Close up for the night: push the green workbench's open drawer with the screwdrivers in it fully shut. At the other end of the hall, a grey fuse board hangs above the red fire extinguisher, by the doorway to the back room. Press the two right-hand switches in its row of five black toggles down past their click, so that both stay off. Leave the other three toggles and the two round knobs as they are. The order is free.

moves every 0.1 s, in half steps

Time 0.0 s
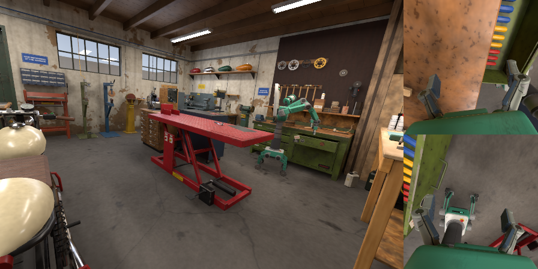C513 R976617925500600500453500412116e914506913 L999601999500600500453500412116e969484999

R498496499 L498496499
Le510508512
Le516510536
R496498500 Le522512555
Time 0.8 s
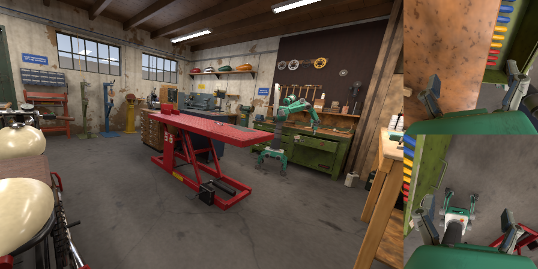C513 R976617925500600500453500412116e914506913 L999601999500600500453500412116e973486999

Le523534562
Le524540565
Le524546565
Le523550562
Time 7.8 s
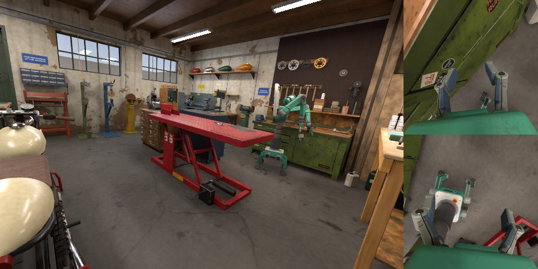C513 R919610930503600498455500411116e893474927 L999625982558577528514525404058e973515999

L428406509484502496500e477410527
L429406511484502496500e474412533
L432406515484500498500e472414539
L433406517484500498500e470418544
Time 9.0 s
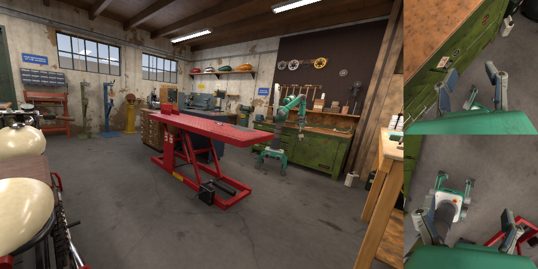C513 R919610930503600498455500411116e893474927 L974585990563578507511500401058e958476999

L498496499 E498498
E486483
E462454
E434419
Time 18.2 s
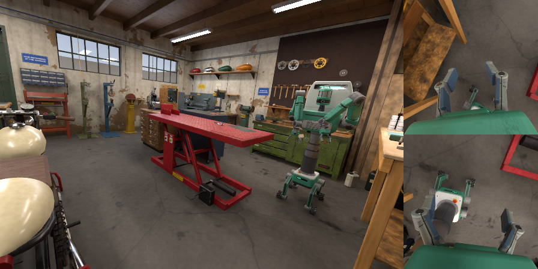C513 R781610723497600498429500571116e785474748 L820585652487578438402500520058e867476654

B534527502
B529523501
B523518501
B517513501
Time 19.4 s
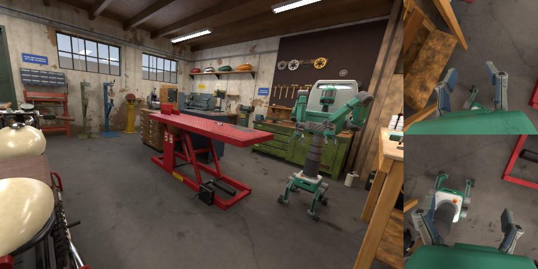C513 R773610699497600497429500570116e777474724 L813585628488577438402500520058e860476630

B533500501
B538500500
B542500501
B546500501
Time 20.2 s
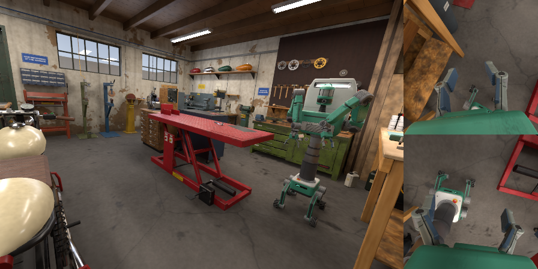C513 R747610673497600497428500570116e751474698 L787585603488577438402500519058e834476605

B565500501
B568500502
B570500502
B572500501
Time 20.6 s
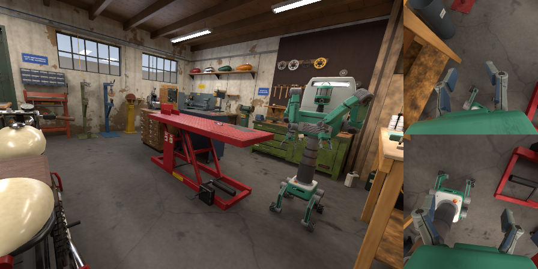C513 R730610656497600497428500570116e732474679 L770585586488577438402500519058e815476586

B575500501
B577500502
B578500502
B579500502
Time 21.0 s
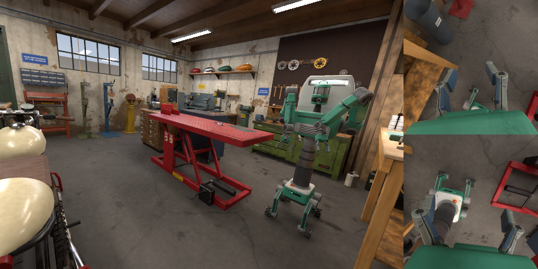C513 R706610632498600497428500569116e709474657 L746585562489577438402500518058e793476564

B579500501
B580500501
B580501502
B580501502
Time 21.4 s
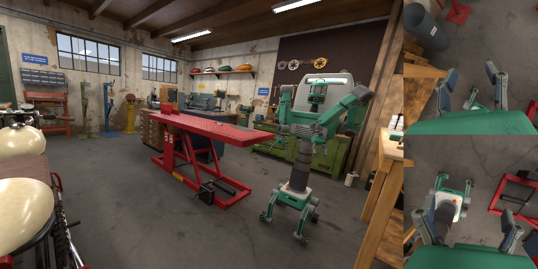C513 R685610611497600497428500569116e686474633 L726585542489577438402500518058e770476541

B578500502
B578500501
B577500501
B574500501
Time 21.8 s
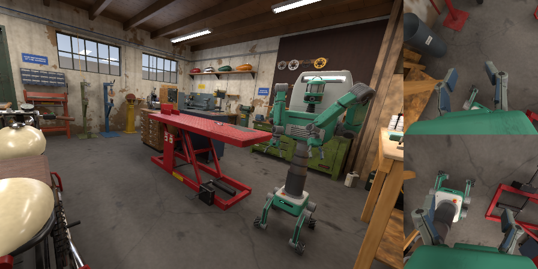C513 R660610585498600497427500569116e664474610 L701585516489577438402500517058e748476518

B572500502
B571500502
B568500502
B564500501
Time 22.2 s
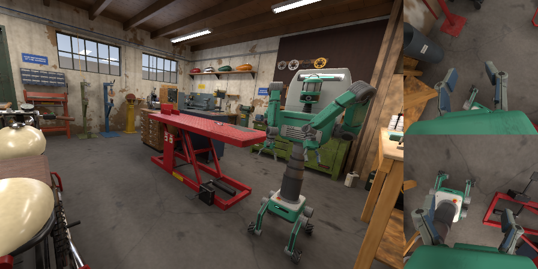C513 R640610564498600497427500568116e643474590 L681585495490578438401501517058e728476498

B562500501
B559500501
B554500501
B550500501
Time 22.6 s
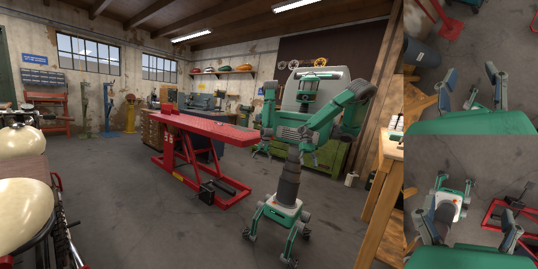C513 R623610547498600497427500568116e626474572 L664585477490578438401501517058e711476481

B546500501
B542500501
B538500501
B533500501
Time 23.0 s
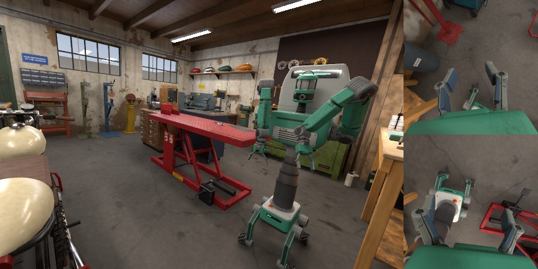C513 R611610534498600497427500568116e614474559 L652585465490578438401501516058e699476468

B527500500
B522500500
B518500500
B513500501
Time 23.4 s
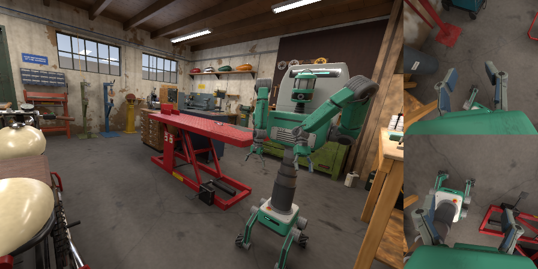C513 R604610527498600497426500568116e607474552 L646585458490577438401501516058e693476461

B507500500
B503501500
B504501500
B509502500
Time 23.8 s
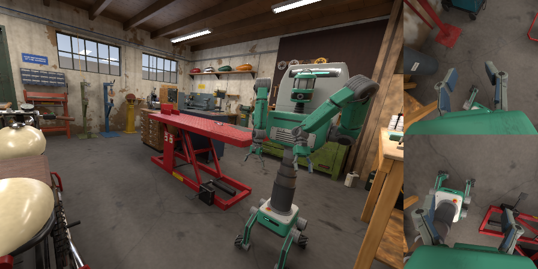C513 R603610525498600497426500568116e606474550 L644585456490577437401500516058e691476459

B515503500
B522505500
B528506501
B534507501
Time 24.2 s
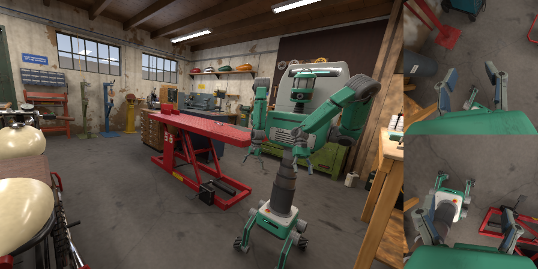C513 R598610518498600497426500568116e601474543 L640585449490577437401501516058e687476452

B538507501
B544508500
B549509500
B554511501
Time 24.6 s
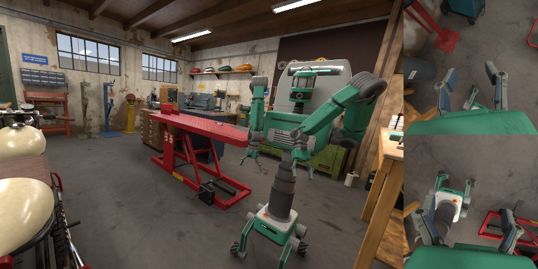C513 R588610503498600497426500568116e592474528 L630585434490577437401500516058e677476437

B557512501
B561513501
B565513501
B569513501
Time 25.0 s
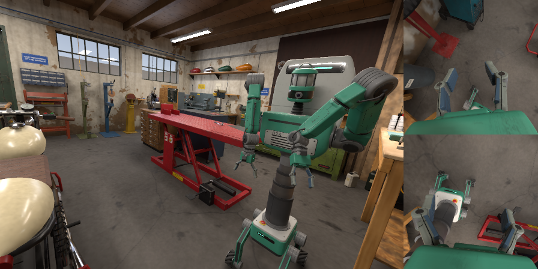C513 R575610482498600497426500567116e578474506 L617585413490577437401500516058e664476416

B570514501
B573515501
B574515501
B577515501
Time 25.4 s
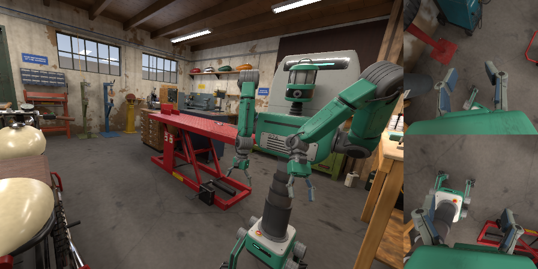C513 R559610456498600497426500567116e562474481 L601585387491577437401500515058e648476391

B577515501
B577515501
B577515501
B577515501
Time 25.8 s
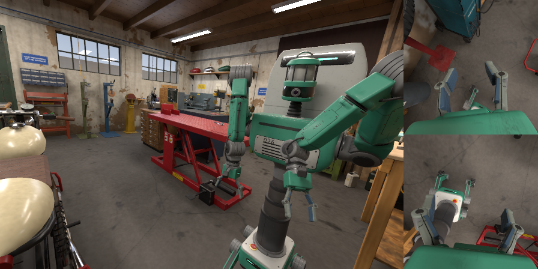C513 R541610428498600497426500567116e545474454 L584585360491577437401500515058e631476364

B576515501
B574515501
B572515501
B570514501
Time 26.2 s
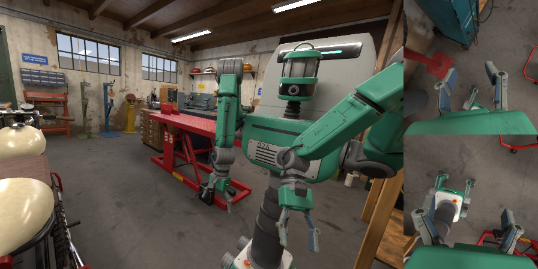C513 R527610405498600497426500567116e528474427 L569585336491577437401501515058e615476337

B566513501
B564513501
B560512500
B556511500
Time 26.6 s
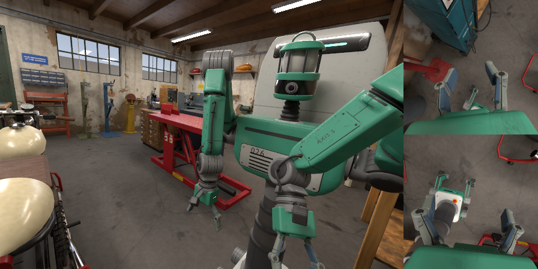C513 R512610381498600497425500567116e514474404 L555585313491577437401500515058e601476314

B551510501
B547510501
B542508500
B536507500
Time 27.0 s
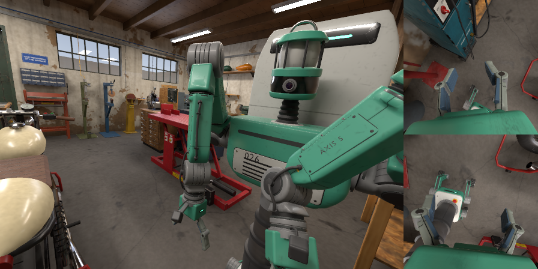C513 R501610363498600497425500566116e503474387 L544585295491578437401500515058e590476297

B530506501
B525505501
B519504500
B513503500
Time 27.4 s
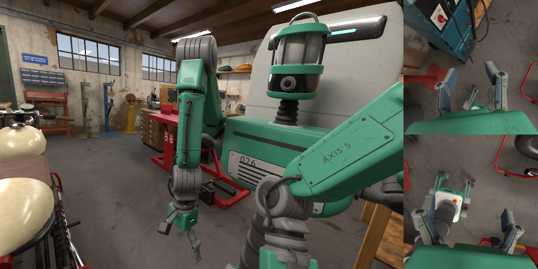C513 R494610352498600497425500566116e498474378 L538585284491578438401500514058e584476288

B507502500
hold
hold
hold
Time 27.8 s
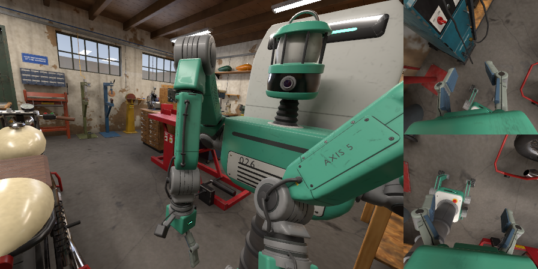C513 R494610351498600497425500566116e497474376 L537585282491577437401500514058e584476287

hold
hold
hold
hold
B501500500
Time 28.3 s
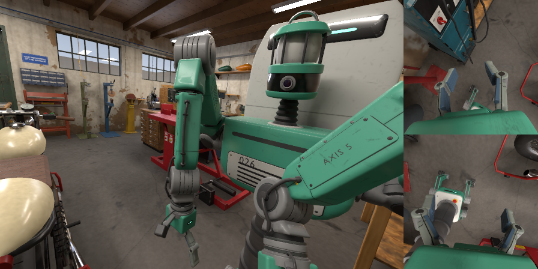C513 R494610351498600497425500566116e497474376 L537585282491577437401500514058e584476287

B505500500
B510500500
B515500499
B520500499
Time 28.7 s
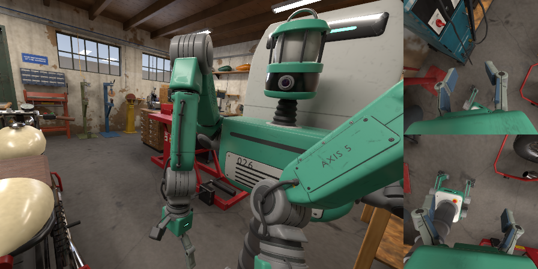C513 R491610348498600497425500566116e494474374 L534585279491577437401500515058e581476284

B526500499
B532499499
B537499499
B541500499
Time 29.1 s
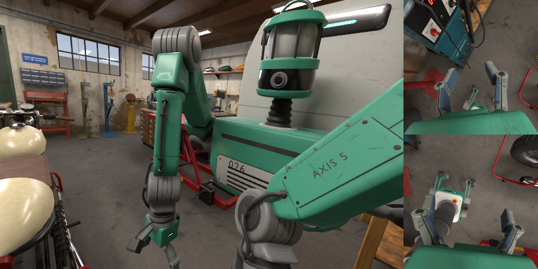C513 R481610338498600497425500567116e486474365 L524585270491577437401500515058e572476275

B545500498
B550500498
B554499498
B558499498
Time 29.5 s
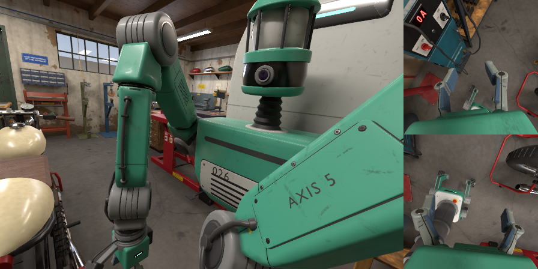C513 R469610326497600497426500567116e472474351 L511585257491577437401500515058e558476261

B561499498
B565500498
B568499498
B570499498
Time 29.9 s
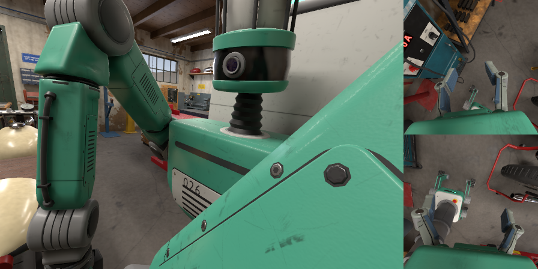C513 R448610305498600497426500568116e454474333 L490585236490577438401500516058e539476242

B573499498
B575500497
B577499497
B578499497
